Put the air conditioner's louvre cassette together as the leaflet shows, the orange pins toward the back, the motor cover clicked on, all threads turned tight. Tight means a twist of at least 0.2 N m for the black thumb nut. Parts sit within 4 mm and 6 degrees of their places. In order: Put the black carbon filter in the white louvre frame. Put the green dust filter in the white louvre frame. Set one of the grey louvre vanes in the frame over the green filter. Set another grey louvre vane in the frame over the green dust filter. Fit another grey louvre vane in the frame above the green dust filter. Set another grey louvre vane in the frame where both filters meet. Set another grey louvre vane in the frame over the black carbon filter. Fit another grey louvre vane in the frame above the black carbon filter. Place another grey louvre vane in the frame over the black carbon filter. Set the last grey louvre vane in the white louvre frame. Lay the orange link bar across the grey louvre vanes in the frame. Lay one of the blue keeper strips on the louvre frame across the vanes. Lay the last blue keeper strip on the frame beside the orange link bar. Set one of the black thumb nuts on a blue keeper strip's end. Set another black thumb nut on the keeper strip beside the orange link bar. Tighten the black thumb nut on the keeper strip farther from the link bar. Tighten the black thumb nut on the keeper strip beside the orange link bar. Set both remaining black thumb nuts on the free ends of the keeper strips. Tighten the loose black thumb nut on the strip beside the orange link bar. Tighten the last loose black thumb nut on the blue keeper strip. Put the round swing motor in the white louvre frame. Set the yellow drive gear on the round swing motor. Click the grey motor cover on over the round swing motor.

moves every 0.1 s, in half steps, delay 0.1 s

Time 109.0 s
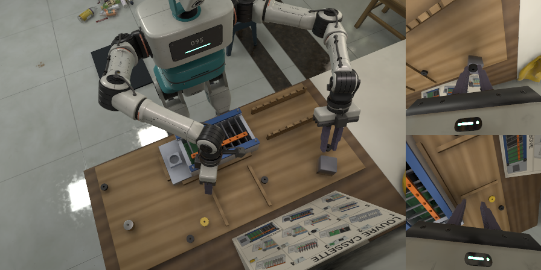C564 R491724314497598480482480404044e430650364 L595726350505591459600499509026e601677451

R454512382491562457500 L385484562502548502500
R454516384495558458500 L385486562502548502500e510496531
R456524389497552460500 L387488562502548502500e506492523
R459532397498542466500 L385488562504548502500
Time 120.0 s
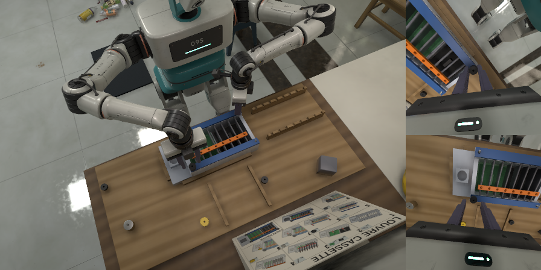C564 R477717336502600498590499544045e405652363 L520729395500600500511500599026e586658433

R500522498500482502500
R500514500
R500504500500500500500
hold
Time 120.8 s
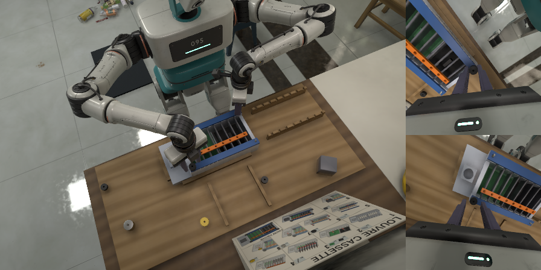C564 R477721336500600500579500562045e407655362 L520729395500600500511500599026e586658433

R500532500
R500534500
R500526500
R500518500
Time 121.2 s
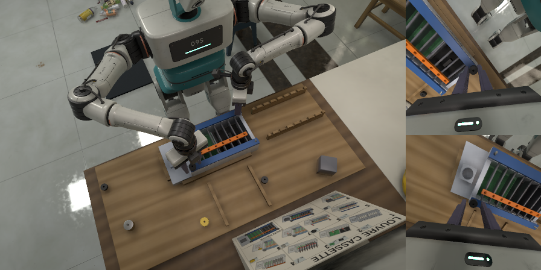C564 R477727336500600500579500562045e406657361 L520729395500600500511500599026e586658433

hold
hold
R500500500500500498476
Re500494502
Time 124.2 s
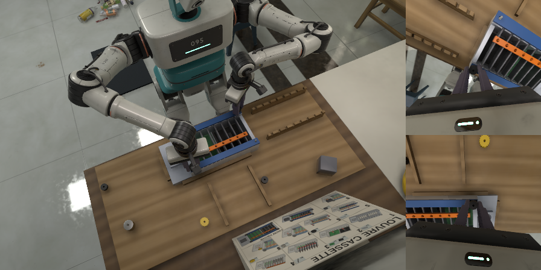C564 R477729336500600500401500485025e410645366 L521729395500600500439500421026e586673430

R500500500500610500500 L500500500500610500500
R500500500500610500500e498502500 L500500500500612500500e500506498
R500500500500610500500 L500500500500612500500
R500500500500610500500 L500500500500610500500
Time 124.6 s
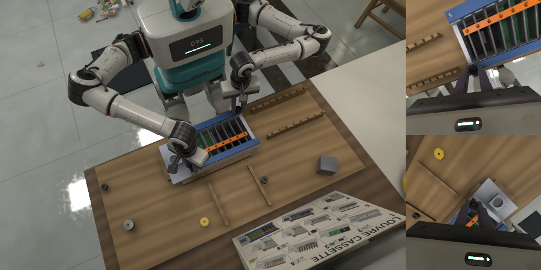C564 R477729336500600500422500563025e410645366 L521729395500600500400500493026e586676429

R500500500500610500500 L500500500500610500500
R500500500500602500500 L500500500500604500500e498508498
R500500500500564500500 L500500500500564500500
R500500500500524500500 L500500500500522500500
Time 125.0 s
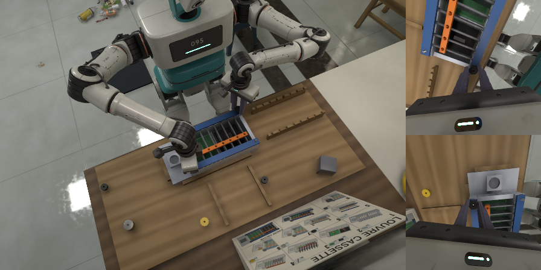C564 R477729336500600500492500600025e411642367 L521729395500600500426500567026e586678429

hold
hold
R500500500500498500510 L500500500500500500510
L500500500500500500508
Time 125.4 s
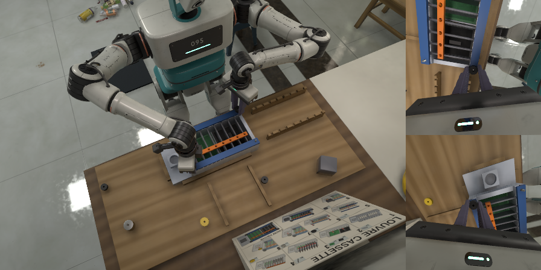C564 R477729336500600500503500600025e412642368 L521729395500600500433500574026e586678429

hold
hold
hold
hold
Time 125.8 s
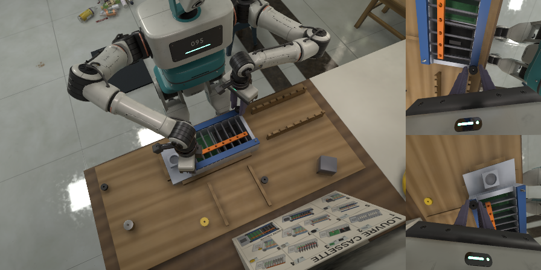C564 R477729336500600500502500600025e412642368 L521729395500600500433500574034e586678429

hold
hold
R500500500500494500500 L500500500500492500500
R500500500500454500500 L500500500500454500500
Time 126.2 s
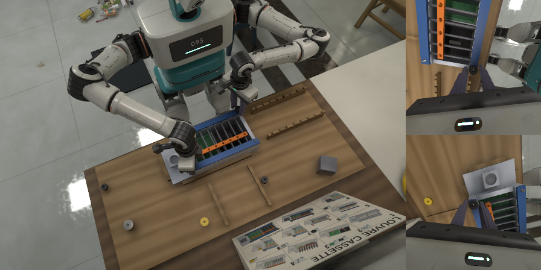C564 R477729336500600500501500600035e412642368 L521729395500600500433500574034e586678429

R500500500500410500500 L500500500500412500500
R500500498500392500500 L500500500500392500500e504486504
R500500500500390500500 L500500500500388500500
R500500500500388500500 L498500500500388500500
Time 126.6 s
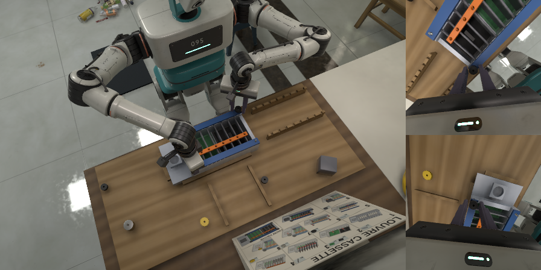C564 R477729336500600500441500581035e410645366 L521729395500600500402500518034e586677429

R500500500498388500500 L500500500500388500500
R500500500498388500500e492514493 L500500500500388500500e502486504
R500500502500388500500 L500500500500388500500
R500500500500388500500 L500500500500388500500
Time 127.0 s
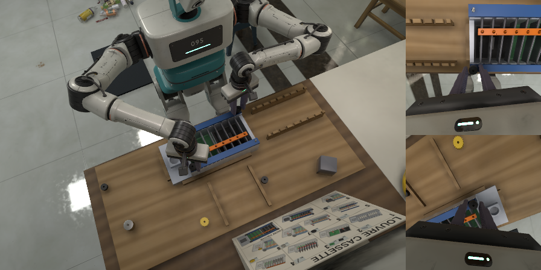C564 R477729336500600500400500509035e408650364 L520729395500600500421500438034e586674430

R500502498500388500500 L500500500500388500500
R500500500500388500500e496512496 L500500500500388500500e500484504
R500500500500388500500 L500500500500388500500
R500500502500388500500 L500500500500388500500
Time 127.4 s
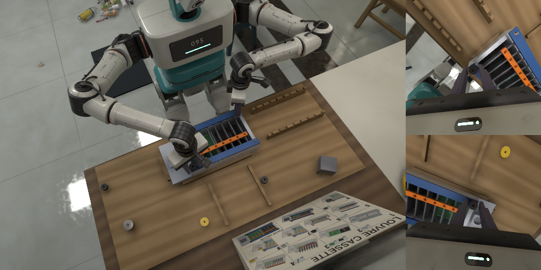C564 R477729336500600500427500431035e407653363 L520729395500600500494500400034e587672430

R498502500500388500500 L500500500500388500500
R500500500500388500500e496510498 L500500500500388500500e500484504
R500500500500388500500 L500500500500388500500
R500498500500388500500 L502500500502388500500
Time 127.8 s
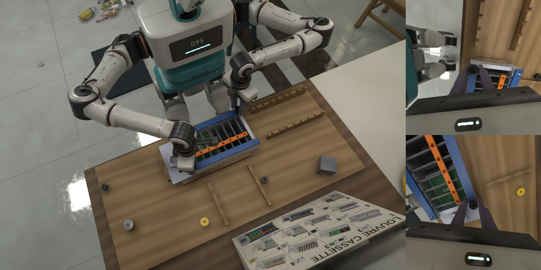C564 R477730336500600500504500400035e406656362 L520729395500600500571500429034e587669431

R498500500500388500500 L500500500500388500500e502486504
R500502500500388500500 L500500500500388500500
R500500500500388500500 L500500500500388500500e498480504
R500500500500390500500 L500500500500388500500
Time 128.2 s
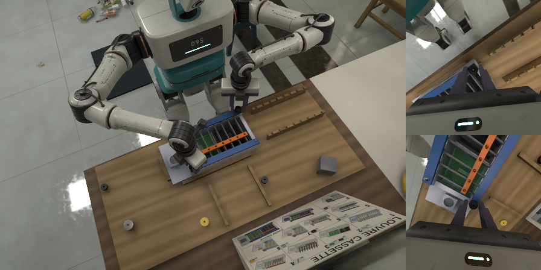C564 R477729336500600500577500437035e406660361 L521729395500600500600500506034e587666431

R500500498500390500500e500506498 L500498500500388500500
R500500500500388502500 L500500500500388500500
R500500500500388500500 L500500500500388500500
R500500500500388500500 L500500502500388500500e498480506
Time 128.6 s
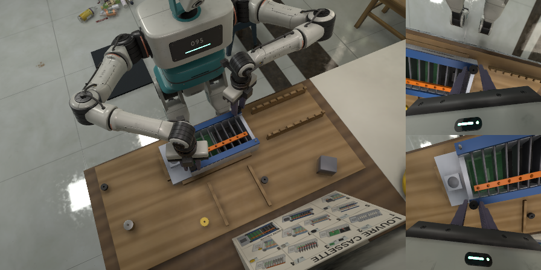C564 R477729336500600500599500515035e406662360 L521729395500600500561500579034e586662432

R500500500500396500486 L498500500500396500487
R500500500500434500500 L500500500500436500500
R500500500500476500500 L500500500500478502500
R500500500
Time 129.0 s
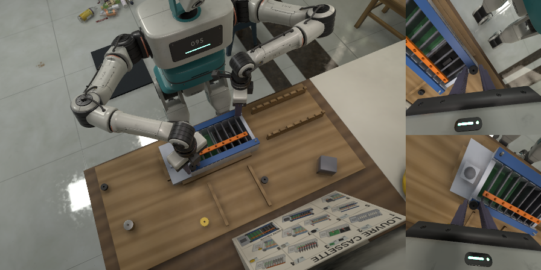C564 R477729336500600500572500569035e405664360 L521729395500600500506500600034e585658433

L500500500500500500500
hold
R500500498498508500500 L500500500500508500500
R500500500500548500500e502488502 L500500500500548500500
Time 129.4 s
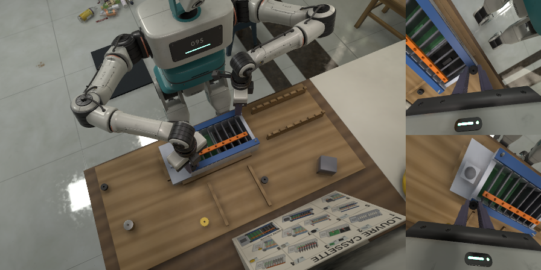C564 R477729336500600500573499569025e405664360 L520729395500600500506500600026e586659433

R500500500500590500500 L500500500500588500500
R500500500500608500500 L500500500500608500500
R500500500500612500500 L500500500500612500500e504514498
R500500500500612500500 L500500500500612500500
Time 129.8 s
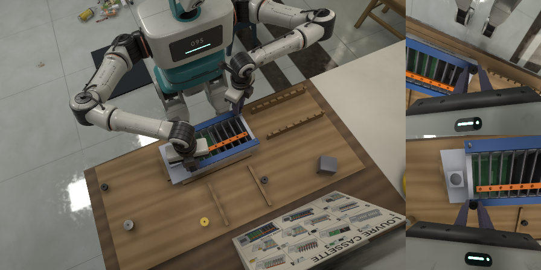C564 R477729336501600500599500510025e405662360 L520729395500600500566500575026e586662432

R500500500500612500500e504488502 L500500500500612500500
R500500500500612500500 L500500500500612500500
R500500500500612500500e504484504 L500500500500612500500
R498500500502612500500 L500500500500612502500
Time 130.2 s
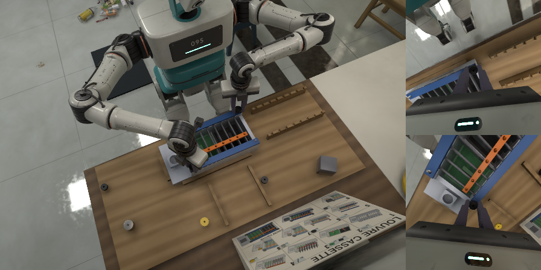C564 R477730336500600500574499432025e406660361 L521729395500600500600500501026e586665431

R498500500502612500500 L500500500500612502500e502508500
R500500500500612500500 L500500500500612500500
R500500500500612500500 L500500500500612500500
R500500502500612500500e504484504 L500500500500612500500
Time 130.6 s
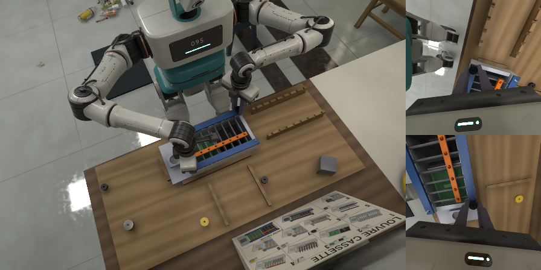C564 R477730336500600500498500400025e406657361 L521729395500600500567500426026e587668431

R500500502502612500500 L500500500500612500500
R500500502502612500500 L500500500500612500500
R500500500502612500500e506482506 L498500500500612500500
R500500500500612500500 L498500500500612500500
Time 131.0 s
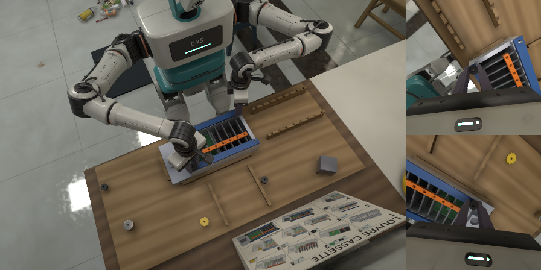C564 R477730336500600500424500435025e407654362 L521729395500600500489500401026e587672430

R500500500500604500500 L498500500500606500500e502506500
R500500502500566500500 L498500500500566500500
hold
L498500500500504500500
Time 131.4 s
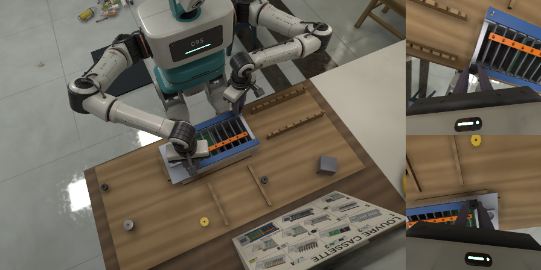C564 R477730336500600500400500490025e408651363 L521729395500600500434500424026e586673430

hold
hold
R502500500500546500500 L498500500500546500500
R502500500500594500500 L498500500502592500500
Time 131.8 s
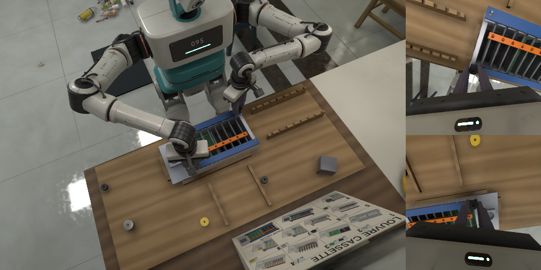C564 R477730336500600500400500495025e408651363 L521729395500600500431500428026e586673430

R502500500500610500500 L498500500502610500500
R500500500500610500500e507478509 L500500500500612502500e500508498
R500500500500612500500 L500500500500612502500
R500500500500612500500 L500500500500612502500
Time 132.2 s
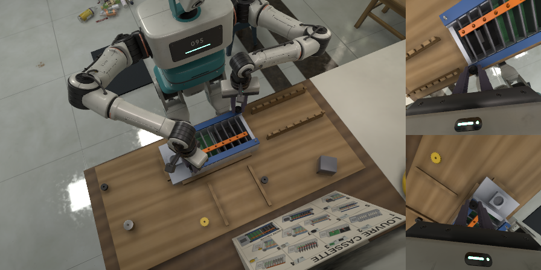C564 R477730336500600500428500570025e409647365 L520729395500600500400500502026e586676429

R500500500500612500500 L500500500500612502500
R500500500500604500500e511478511 L500500500500604502500e500506500
R500500500500566500500 L500500500500566500500
hold
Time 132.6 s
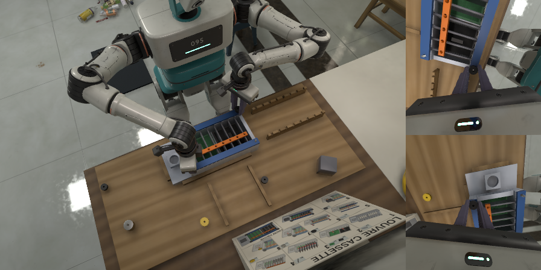C564 R477730336500600500498500600025e411643367 L520730395500600500430500571026e586678429

hold
L500500500500500500500
R502500500500500500510 L500500500500500500510
L500500500500500500508
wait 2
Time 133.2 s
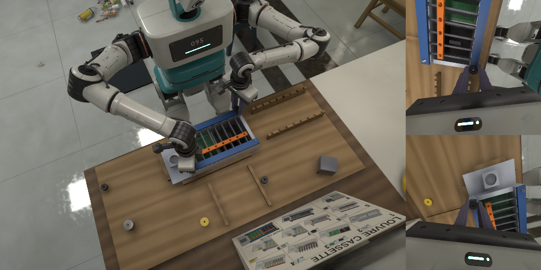C564 R477730336500600500503500600032e412642367 L520730395500600500433500574026e586678429

hold
hold
hold
hold
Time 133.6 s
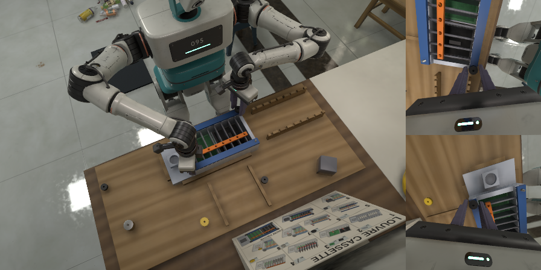C564 R477730336500600500502500600035e412642367 L520730395500600500433500574034e586678429

R498500500500492500500 L500500500500492500500
R500500500500452500500 L500500500500454500500
R500500500500412500500 L500500500500412500500
R500500500500392500500 L500500500500392500500
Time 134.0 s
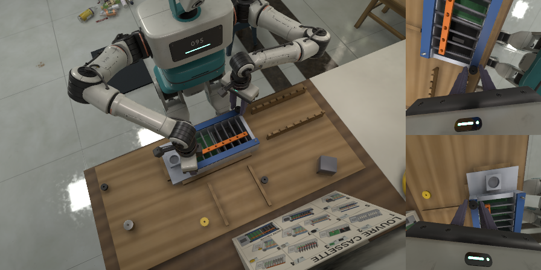C564 R477730336500600500478500598035e411643367 L520729395500600500417500556034e586678429

R500500500500388500500 L500500500500388500500e504486504
R500500500500388500500 L500500500500388500500
R500500500500388500500 L500500500500388500500
R500502500500388500500e494514496 L500500500500388500500
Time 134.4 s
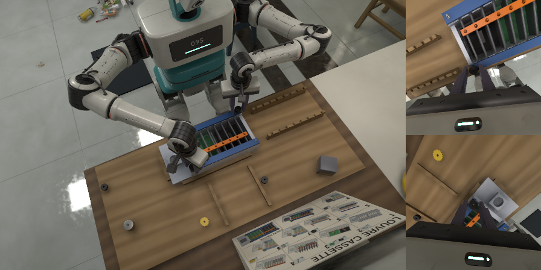C564 R477730336500600500413500549035e409648364 L520730395500600500403500476034e586675429

R500500500500388500500 L500500500500388500500
R500500500500388500500 L500500500500388500500e500486502
R500500500500388500500 L500500500500388500500
R500500500500388500500 L500500500500388500500
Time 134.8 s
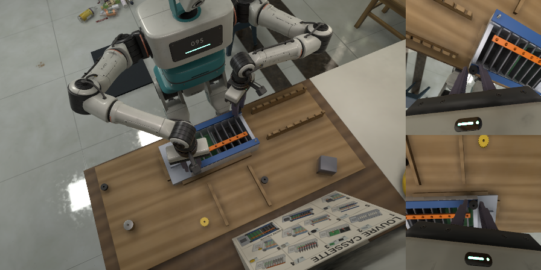C564 R477730336500600500406500467035e408652363 L521729395500600500454500411034e587674430

R500500500500390500500 L500500500500388500500e498482502
R500500500500390500500 L500500500502388500500
R500500500500388500500e496510498 L500500500500388500500
R500500500500388500500 L500500500500388500500
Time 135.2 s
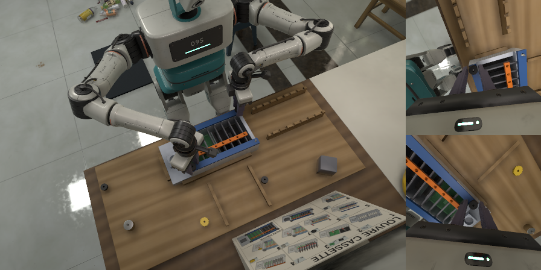C564 R477730336500600500462500408035e407655362 L520730395500600500536500407034e587670431

R500500500500388500500 L500500500500388500500
R498500500502388500500 L500500500500388500500e500484504
R500500500502388500500 L500500500502388500500
R500500500500388500500e498508498 L502500500502388500500
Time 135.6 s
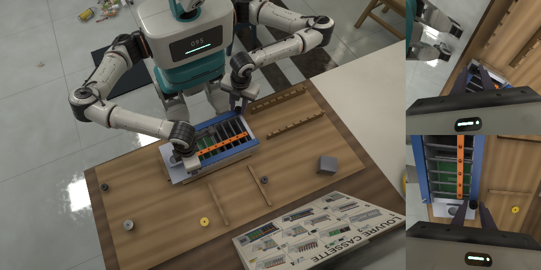C564 R477730336500600500544500410035e406658361 L520730395500600500594500465034e587668431

R500502500500388500500 L500500500500388500500
R500500500500388500500 L500500502500388500500
R500500500500388500500 L500500500500388500500e498480504
R500500500500388500500 L500500500500388500500
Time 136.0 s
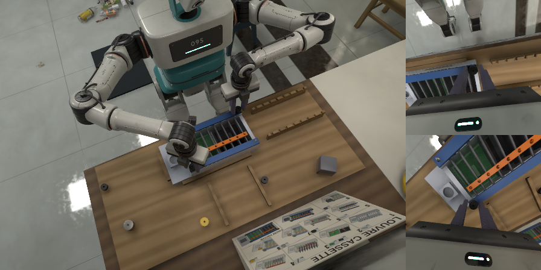C564 R477730336500600500596500473035e406661360 L521730395500600500588500547034e587665432

R500500500500388500500 L498498500500388500500
R500500498500388500500e498506500 L500500500500388500500
R500500500500396500486 L500500500500396500487e498480506
R500500500500436500500 L500500500500436500500
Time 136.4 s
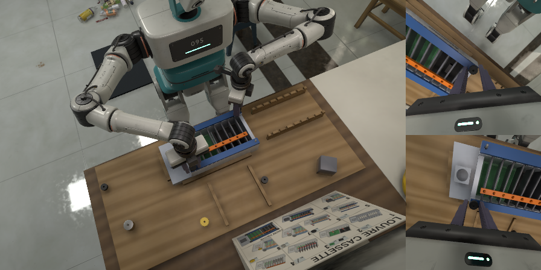C564 R477730336500600500584500554035e406663360 L521730395500600500524500597034e586661433

R500500500500476500500 L500500500500478500500
hold
L500500500500500500500
hold
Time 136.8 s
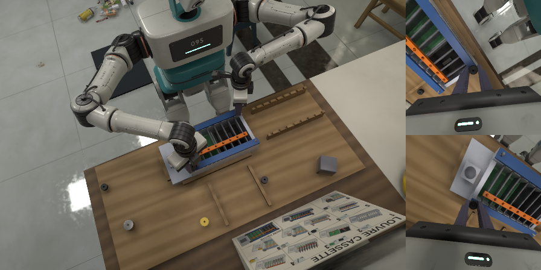C564 R477730336500600500572500569025e406664360 L521730395500600500506500600026e586659433

R500500500498508500500 L500500500500508500500
R500500500500548500500 L500500500500546500500
R500500500500590500500 L500500500500588500500
R500500500500608500500 L500500500500608500500
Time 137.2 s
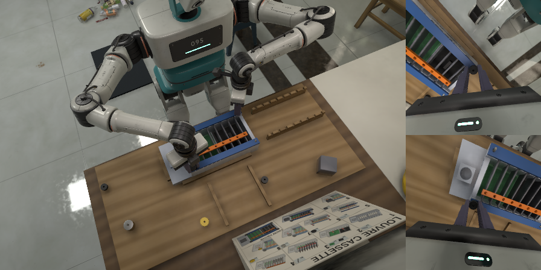C564 R477730336500600500587500550025e405663360 L521730395500600500529500596026e586660433

R500500500500612500500e502486504 L500500500500612500500e502512496
R500500500500612500500 L500500500500612500500
R500500500500612500500 L500500500500612500500
R500500500500612500500 L500500500500612500500
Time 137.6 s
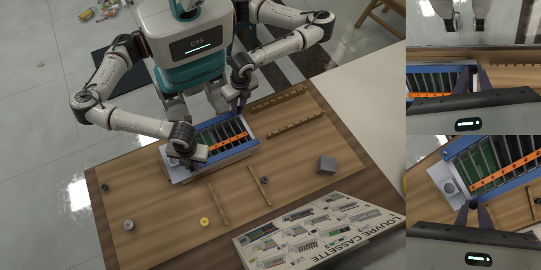C564 R477730336500600500595500469025e406661360 L520730395500600500591500542026e586663432

R500500502500612500500e502484504 L500500500500612500500
R500500502500612500500 L500500500500612500500
R500500502500612500500 L500500500500612500500e500510498
R500500500500612500500 L500500500500612500500
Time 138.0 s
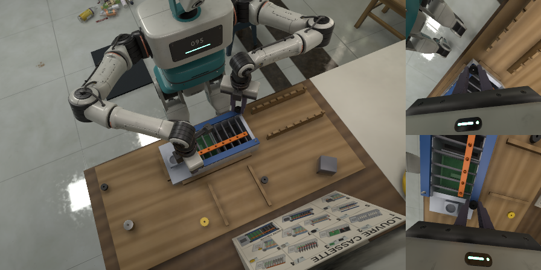C564 R477730336500600500539500408025e406659361 L520730395500600500592500460026e587668431

R500500500500612500500e504484504 L500500500502612500500
R500500500500612500500 L500500500502612500500
R500500500500612500500 L500500500500612500500
R502500500500612500500 L500500500500614502500e498510498
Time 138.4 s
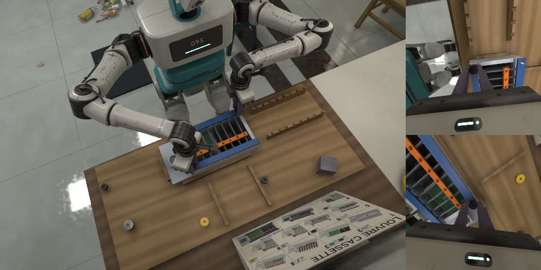C564 R477730336500600500457500410025e407656362 L521730395500600500531500405026e587670430

R502500500500612500500 L500500500500614502500
R502500500500612500500e506480506 L500500500500612500500
R502500500500604500500 L500500500500604500500
R502500500500566500500 L500500500500564500500
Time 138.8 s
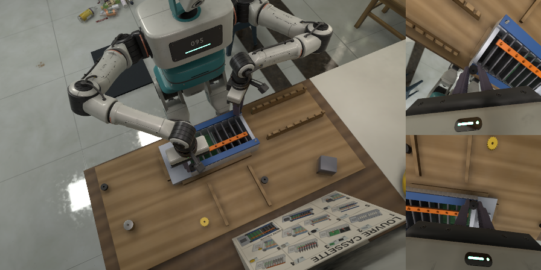C564 R477730336500600500404500471025e408653363 L521730395500600500450500414026e587673430

L500500500500524500500
hold
hold
hold
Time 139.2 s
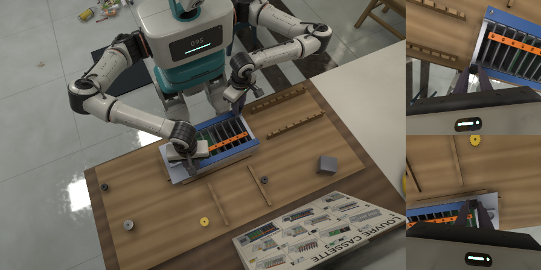C564 R477730336500600500400500490025e408651363 L521730395500600500434500425026e587674430

R500500500500546500500 L500500500500546500500
R500500500500594500500 L500500500500592500500
R500500500500610500500e505480508 L500500500500610500500e498506498
R500500500500612500500 L500500500500612500500
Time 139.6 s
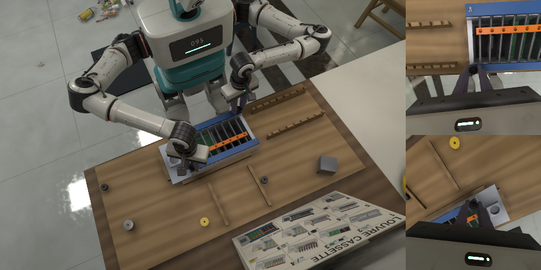C564 R477730336500600500406500534025e408650364 L521730395500600500408500461026e586675429

R500500500500612500500 L498500500500612500500
R500500500500612500500 L498500500502612500500
R500500500500612500500e509476511 L498500500502612500500e498506498
R500500500500604500500 L498500500500604502500
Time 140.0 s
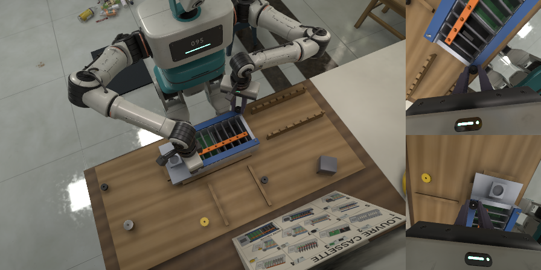C564 R477730336500600500464500593025e410646365 L521730395500600500410500543026e586677429

R500500500500564500500 L500500500500566502500
R500500500500524500500
L500500500500504500500
hold
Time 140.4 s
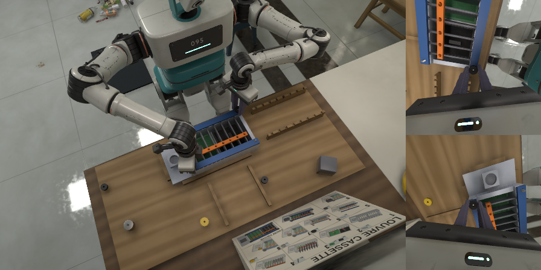C564 R477730336500600500503500600025e411643367 L521730395500600500433500574026e586678429

R500500500500498500510 L498500500500500500510
L498500500500500500508
R500500500500500500500
L500500500
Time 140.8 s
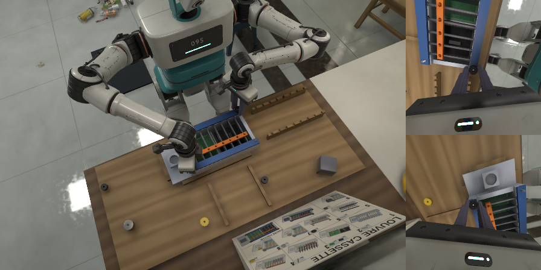C564 R477730336500600500502500600026e411643367 L520730395500600500434500575036e586678429

hold
hold
R500500500500492500500 L500500500500492500500
R500500500500452500500 L500500500500452500500
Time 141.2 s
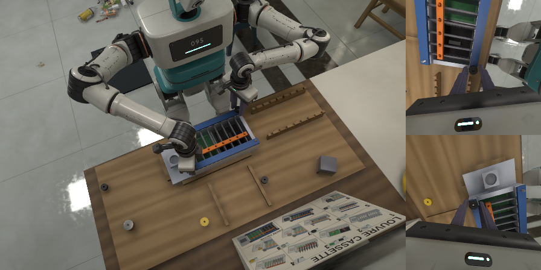C564 R477730336500600500502500600035e411643367 L520730395500600500433500574034e586678429

R500500500500410500500 L500500500500410500500
R500500500500390500500 L500500500500390500500e504488504
R500500498500388500500e492518493 L500500500500386500500
R500500500500388500500 L500500500500386500500
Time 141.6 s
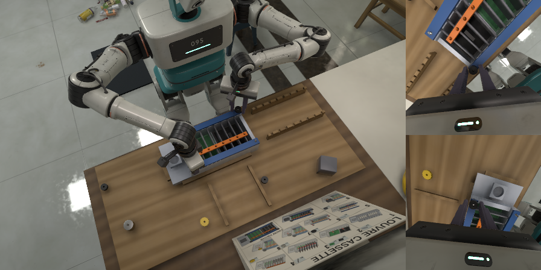C564 R477730336500600500440500580035e410646365 L520730395500600500401500517034e586677429

R500500500500386500500 L500500500500386500500
R500502502500386500500 L500500500500386500500
R500500500500386498500 L500500500500388500500e500486502
R500500500500386500500 L500500500500388500500
